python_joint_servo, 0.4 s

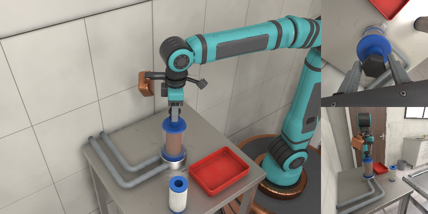R joints 16 -3 95 0 88 18, 607 -156 240, 0 1 -100, 56 83 1, 50. Camera 1077 467 928, -42 -63 -65, -83 56 0
arm.servo_j([0.282, -0.050, 1.650, 0.008, 1.537, 0.313])
arm.gripper.move(0.050)

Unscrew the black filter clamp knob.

arm.servo_j([0.277, -0.051, 1.652, -0.004, 1.535, 1.353])
